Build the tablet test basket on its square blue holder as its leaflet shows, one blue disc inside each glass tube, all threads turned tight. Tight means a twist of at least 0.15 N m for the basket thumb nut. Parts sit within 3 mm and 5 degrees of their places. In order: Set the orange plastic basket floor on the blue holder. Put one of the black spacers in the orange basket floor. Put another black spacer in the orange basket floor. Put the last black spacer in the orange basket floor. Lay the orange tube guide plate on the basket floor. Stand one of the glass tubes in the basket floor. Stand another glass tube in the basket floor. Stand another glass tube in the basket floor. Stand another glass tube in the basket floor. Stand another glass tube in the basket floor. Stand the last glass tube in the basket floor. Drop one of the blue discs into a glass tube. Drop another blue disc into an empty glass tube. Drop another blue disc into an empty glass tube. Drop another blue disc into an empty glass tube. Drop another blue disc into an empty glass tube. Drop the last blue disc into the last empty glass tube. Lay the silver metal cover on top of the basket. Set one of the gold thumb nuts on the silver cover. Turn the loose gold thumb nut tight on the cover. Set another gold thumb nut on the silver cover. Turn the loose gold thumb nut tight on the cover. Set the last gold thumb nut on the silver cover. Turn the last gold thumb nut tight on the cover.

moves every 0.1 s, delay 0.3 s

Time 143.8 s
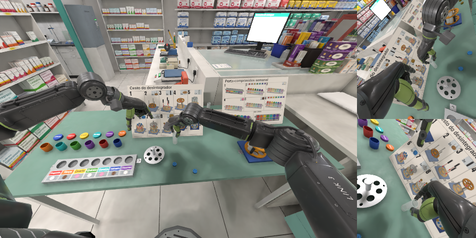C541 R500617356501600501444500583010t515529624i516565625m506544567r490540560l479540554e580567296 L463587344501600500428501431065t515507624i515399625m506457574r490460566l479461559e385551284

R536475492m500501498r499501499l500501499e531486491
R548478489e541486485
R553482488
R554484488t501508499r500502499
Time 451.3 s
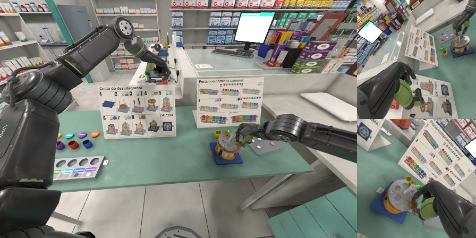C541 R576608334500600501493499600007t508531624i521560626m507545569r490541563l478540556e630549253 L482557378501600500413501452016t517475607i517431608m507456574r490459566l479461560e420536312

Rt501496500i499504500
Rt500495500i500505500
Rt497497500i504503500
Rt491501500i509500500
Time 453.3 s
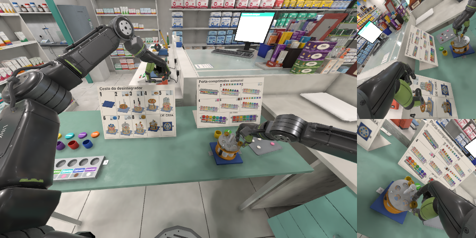C541 R576608334500600501493499600007t509530624i520561626m507545569r490541563l478540556e630549253 L482557378501600500413501452016t517475607i517431608m507456574r490459566l479461560e420536312

Rt501496500i499505500
Rt499496500i502503500
Rt493499500i507501500
Rt488503500i512497500
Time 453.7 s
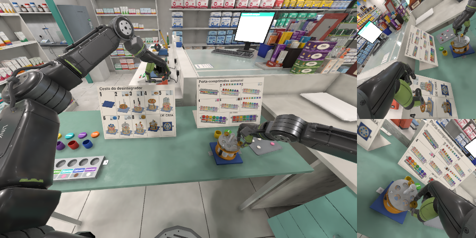C541 R576608334500600501493499600011t514528624i515563626m507545569r490541563l478540556e630549253 L482557378501600500413501452016t517475607i517431608m507456574r490459566l479461560e419536312

Rt487507500i513494500
Rt491508500i508493500
Rt499508500i501492499
Rt505510499i495490498
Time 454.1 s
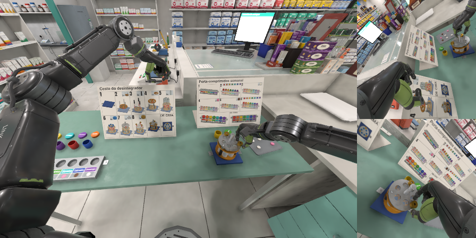C541 R576608334500600501493499600014t508526624i522565626m507545569r490541563l478540556e630549253 L482556378501600500413501452016t517475607i517431608m507456574r490459566l479461560e420536312

Rt509510499i494490497
Rt509506500i496493498
Rt509505499i496494497
Rt509505499i495494497
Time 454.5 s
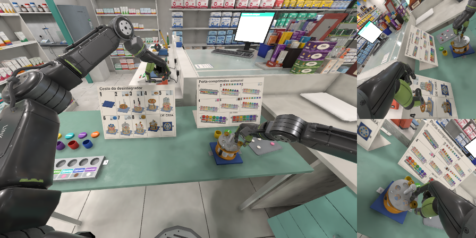C541 R576608334500600501494499600001t501535624i529556625m507545569r490541563l478540556e630549253 L482557378501600500413501452016t517475607i517431608m507456574r490459566l479461560e420536312

Rt510505498i494494497
Rt510506498i494494497
Rt510507498i494493497
Rt510508497i495492497
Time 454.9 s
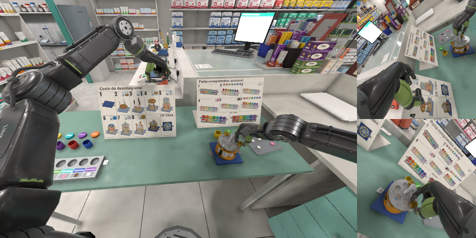C541 R576608334500600501493499600003t504534624i526558625m507545569r490541563l478540556e630549253 L482557378501600500413501452016t517475607i517431608m507456574r490459566l479461560e420536312

Rt509509497i496491497
Ri498491497
Rt502499500i498501500
Rt501496500i500504500
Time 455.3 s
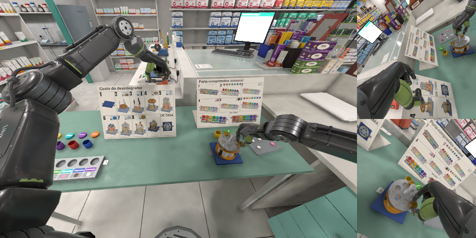C541 R576608334500600501493499600008t511530624i519561626m507545569r490541563l478540556e630549253 L482557378501600500413501452016t517475607i517431608m507456574r490459566l479461560e419536312

Rt500495500i501505500
Rt496497500i505503500
Rt490501500i510499500
Rt486506500i512495500
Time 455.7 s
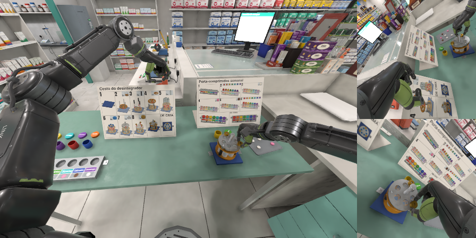C541 R576608333500600501493499600012t515528624i515564626m507545569r490541563l478540556e630549253 L482556378501600500413501452016t517475607i517431608m507456574r490459566l479461560e419536312

Rt488507500i510493500
Rt496508499i504492499
Rt504510499i498491498
Rt508511499i494489497
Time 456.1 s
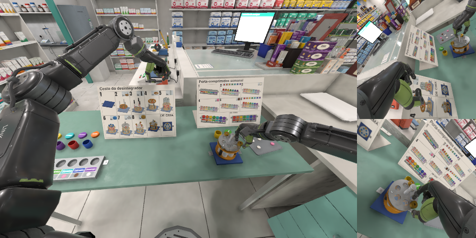C541 R576608334500600501493499600013t505527624i525564626m507545569r490541563l478540556e630549253 L482556378501600500413501452016t517475607i517431608m507456574r490459566l479461560e420536312

Rt509506500i495493498
Ri495494498
Rt509505499
Rt509506498i495494497
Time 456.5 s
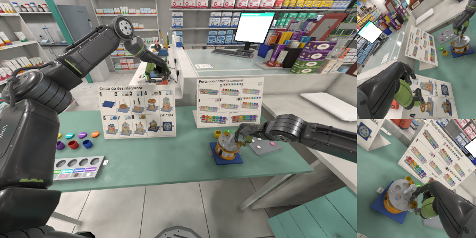C541 R576608334500600501493499600000t502535624i528556625m507545569r490541563l478540556e630549253 L482557378501600500413501452016t517475607i517431608m507456574r490459566l479461560e420536312

Rt510506498i495494497
Rt510507498i494494497
Rt510508498i494493497
Rt509509497i495492497
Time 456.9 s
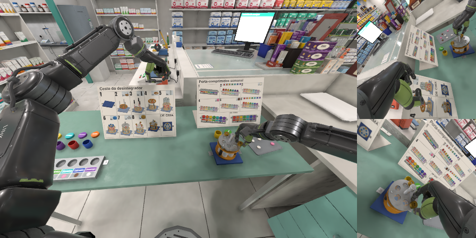C541 R576608334500600501493499600004t505533624i525558626m507545569r490541563l478540556e630549253 L482557378501600500413501452016t517475607i517431608m507456574r490459566l479461560e420536312

Rt508510497
Rt503499500i498500500
Rt502497500i499503500
Rt501495500i499505500
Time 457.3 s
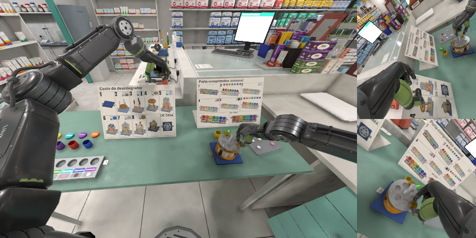C541 R576608334500600501493499600008t512530624i518562625m507545569r490541563l478540556e630549253 L482557378501600500413501452016t517475607i517431608m507456574r490459566l479461560e419536312

Rt498497500i502503500
Rt492499500i508501500
Rt487504500i512496500
Rt487507500i513493500
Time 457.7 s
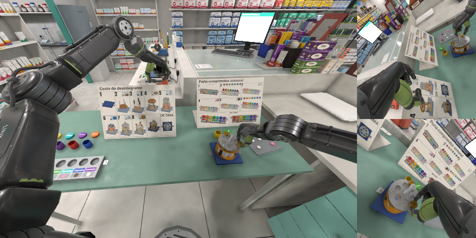C541 R576608333500600501493499600013t515527624i515565626m507545569r490541563l478540556e630549253 L482556378501600500413501452016t517475607i517431608m507456574r490459566l479461560e419536312

Rt493508500i507493500
Rt501509499i500492498
Rt507510499i495490498
Rt508510498i494490497
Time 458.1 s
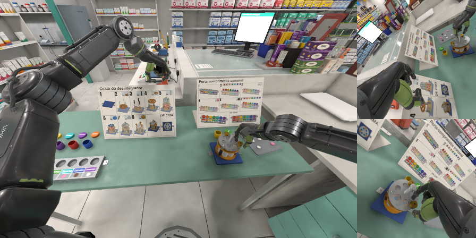C541 R576608334500600501493499600011t502528625i528563626m507545569r490541563l478540556e630549253 L482557378501600500413501452016t517475607i517431608m507456574r490459566l479461560e419536312

Rt508506499i495493498
Rt508505499
Rt509505499i495494497
Rt510506499i495494497
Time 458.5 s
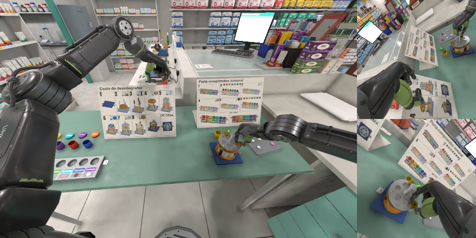C541 R576608334500600501493499600000t502535624i528556625m507545569r490541563l478540556e630549253 L482556378501600500413501452016t517475607i517431608m507456574r490459566l479461560e420536312

Rt511507498i494494497
Rt511507498i494493497
Rt510508497i495492497
Rt509509497i496491497
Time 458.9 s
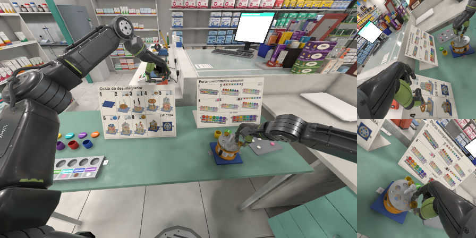C541 R576608334500600501493499600005t505532624i525558626m507545569r490541563l478540556e630549253 L482557378501600500413501452016t517475607i517431608m507456574r490459566l479461560e420536312

Ri498491497
Rt502498500i498502500
Rt500496500i499505500
Rt499496500i501505500
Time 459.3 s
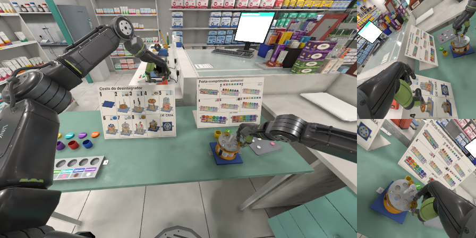C541 R576608334500600501493499600009t513529624i517561626m507545569r490541563l478540556e630549253 L482557378501600500413501452016t517475607i517431608m507456574r490459566l479461560e419536312

Rt494498500i506502500
Rt489502500i511498500
Rt486506500i513494500
Rt490508500i509493500
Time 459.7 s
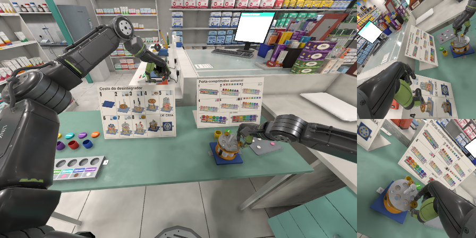C541 R576608333500600501493499600014t514526624i515565626m507545569r490541563l478540556e630549253 L482556378501600500413501452016t517475607i517431608m507456574r490459566l479461560e419536312

Rt498508500i503492499
Rt505509499i496490498
Rt508510499i494489497
Rt509506499i495493498
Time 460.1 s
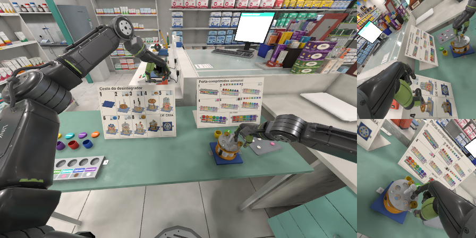C541 R576608334500600501493499600008t500530624i530561626m507545569r490541563l478540556e630549253 L482557378501600500413501452016t517475607i517431608m507456574r490459566l479461560e420536312

hold
Rt509505499i495494497
Rt510506499i495494497
Rt510506498i494494497
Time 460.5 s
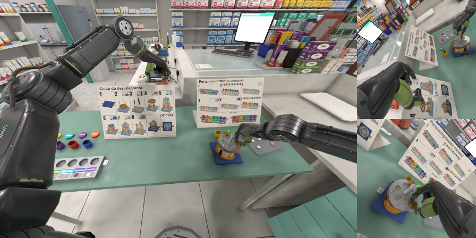C541 R576608334500600501493499600000t502535624i527556625m507545569r490541563l478540556e630549253 L482557378501600500413501452016t517475607i517431608m507456574r490459566l479461560e420536312

Rt510507498i494493497
Rt510508497i494493497
Rt509509497
Rt508510497i498491497
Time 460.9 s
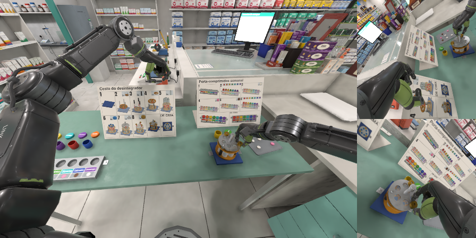C541 R576608334500600501493499600005t506532624i524559626m507545569r490541563l478540556e630549253 L482557378501600500413501452016t517475607i517431608m507456574r490459566l479461560e420536312

Rt503499500i498501500
Rt502496500i499504500
Rt501495500i500505500
R499499499t496497500i503503500
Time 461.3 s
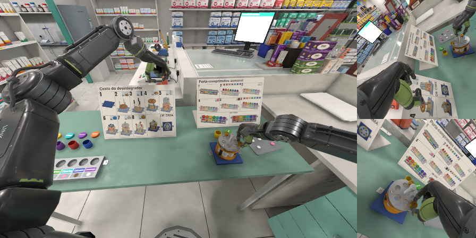C541 R576608334500600501493499600009t514530624i517562626m507545569r490541563l478540556e630549253 L482557378501600500413501452016t517475607i517431608m507456574r490459566l479461560e419536312

Rt490500500i508500500
Rt486505500i512495500
Rt488507500i512493500
Rt495508499i506492499
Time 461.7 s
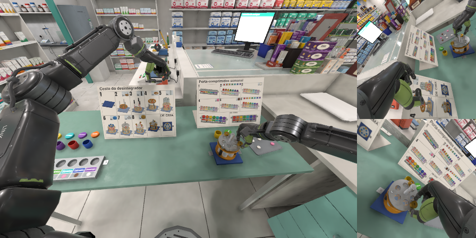C541 R575608334500600501493499600016t514525624i517566626m507545569r490541563l478540556e630549253 L482556378502600500413501452016t517475607i517431608m507456574r490459566l479461560e420536312

Rt503509499i499491498
Rt507511499i494490497
Rt509507500
hold
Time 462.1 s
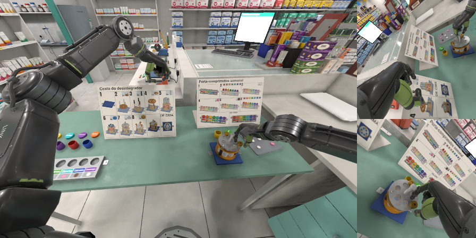C541 R575608334500600501493499600006t500531624i530560626m507545569r490541563l478540556e630549253 L482557378501600500413501452016t517475607i517431608m507456574r490459566l479461560e419536312

Rt509505499i496494498
Rt509506499i495494498
Rt510506498i494494497
Rt510507498i494494497
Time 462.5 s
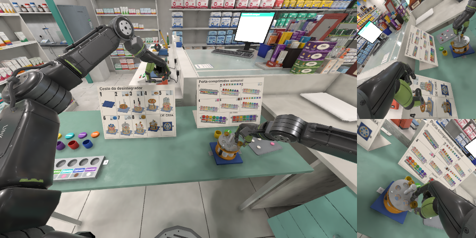C541 R575608334500600501493499600002t503534624i527556625m507545569r490541563l478540556e630549253 L482556378501600500413501452016t517475607i517431608m507456574r490459566l479461560e420536312

Rt510508497i494493497
Rt509509497i495492497
Rt509510497
Rt504500500i498501500
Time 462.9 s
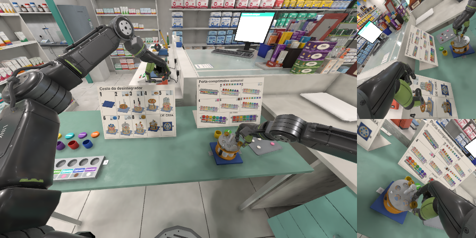C541 R575608334500600501493499600007t507531624i522560626m507545569r490541563l478540556e630549253 L482557378501600500413501452016t517475607i517431608m507456574r490459566l479461560e420536312

Rt502498500i499503500
Rt501496500i499505500
Rt499496500i502503500
Rt493499500i506501500
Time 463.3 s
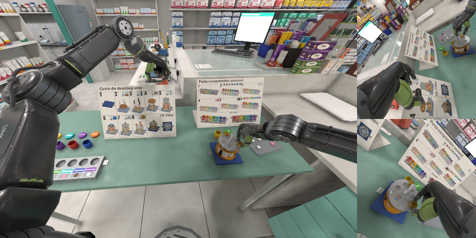C541 R576608334500600501493499600010t514529624i516562626m507545569r490541563l478540556e630549253 L482557378501600500413501452016t517475607i517431608m507456574r490459566l479461560e419536312

Rt488503500i512497500
Rt486507500i512494500
Rt491508500i508493500
Rt499508499i501492499
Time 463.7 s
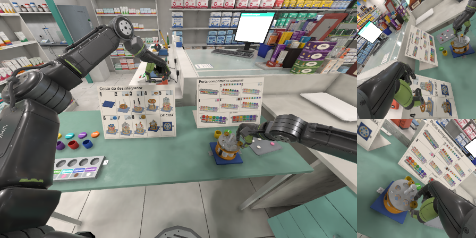C541 R575608334500600501493499600015t513525624i518566626m507545569r490541563l478540556e630549253 L482556378502600500413501452016t517475607i517431608m507456574r490459566l479461560e420536312

Rt506510499i496490498
Rt509510499i494490497
Rt509506500i495493498
Ri496494498
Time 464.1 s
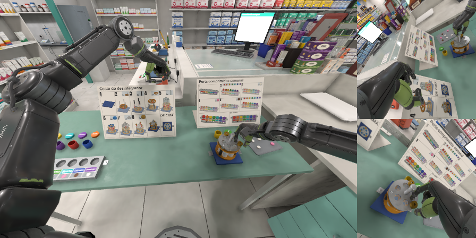C541 R575608334500600501494499600004t500533624i530558626m507545569r490541563l478540556e630549253 L482557378501600500413501452016t517475607i517431608m507456574r490459566l479461560e419536312

Rt509505499i495494497
Rt510506498i495494497
Rt511506498i494494497
Rt511507498i495493497
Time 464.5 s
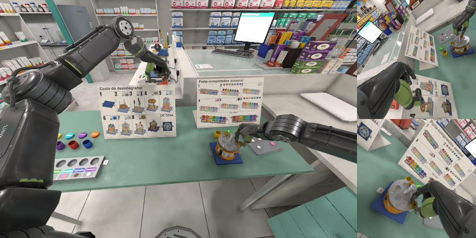C541 R575608334500600501493499600002t503534625i527557626m507545569r490541563l478540556e630549253 L482556378501600500413501452016t517475607i517431608m507456574r490459566l479461560e420536312

Rt510508497i495492497
Rt509509497i496492497
hold
Rt503499500i498502500
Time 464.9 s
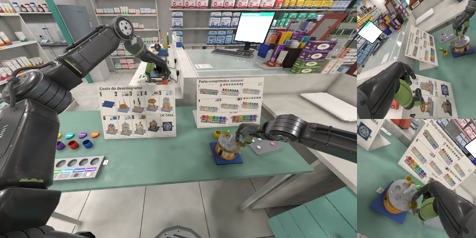C541 R576608334500600501493499600007t509530625i521560626m507545569r490541563l478540556e630549253 L482557378501600500413501452016t517475607i517431608m507456574r490459566l479461560e420536312

Rt501496500i499504500
Rt500495500i500504500
Rt495497500i504502500
Rt490501500i510499500
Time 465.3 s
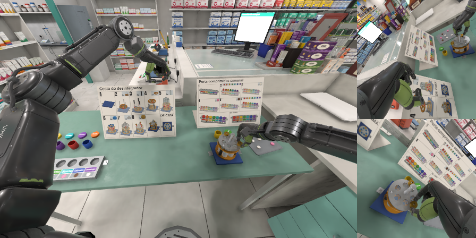C541 R576608334500600501493499600010t514529624i516562626m507545569r490541563l478540556e630549253 L482557378501600500413501452016t517475607i517431608m507456574r490459566l479461560e419536312

Rt487506500i513495500
Rt489507500i511494500
Rt496508499i504493499
Rt503509499i497491498
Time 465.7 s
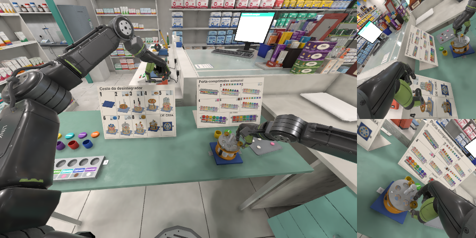C541 R575608334500600501493499600015t510525624i520565626m507545569r490541563l478540556e630549253 L482556378502600500413501452016t517475607i517431608m507456574r490459566l479461560e420536312

Rt508511499i494489497
Rt509507500i495493498
hold
Rt509506499i496494498
